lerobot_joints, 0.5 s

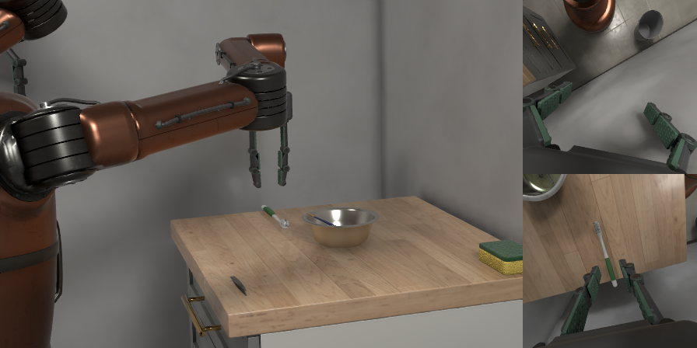R joints 94 44 -66 67 92 -99 -1, 753 -203 93, -1 0 -100, -70 72 1, 41. L joints 140 -7 106 110 56 98 104, 516 349 275, 0 0 -100, 0 100 0, 138. Torso joints 303. Camera -804 -1121 480, 84 50 -21, 51 -86 -4
{"right_j1.pos": 93.8, "right_j2.pos": 44.0, "right_j3.pos": -65.9, "right_j4.pos": 67.4, "right_j5.pos": 92.1, "right_j6.pos": -98.9, "right_j7.pos": -1.0, "right_grip.pos": 30, "left_j1.pos": 139.7, "left_j2.pos": -6.6, "left_j3.pos": 105.5, "left_j4.pos": 110.2, "left_j5.pos": 56.2, "left_j6.pos": 97.8, "left_j7.pos": 104.2, "left_grip.pos": 100, "t1.pos": 302.9}

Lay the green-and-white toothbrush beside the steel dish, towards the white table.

{"right_j1.pos": 93.3, "right_j2.pos": 41.3, "right_j3.pos": -66.4, "right_j4.pos": 63.8, "right_j5.pos": 90.4, "right_j6.pos": -97.0, "right_j7.pos": -3.3, "right_grip.pos": 30, "left_j1.pos": 139.6, "left_j2.pos": -6.6, "left_j3.pos": 105.6, "left_j4.pos": 110.1, "left_j5.pos": 56.2, "left_j6.pos": 97.9, "left_j7.pos": 104.2, "left_grip.pos": 100, "t1.pos": 302.9}
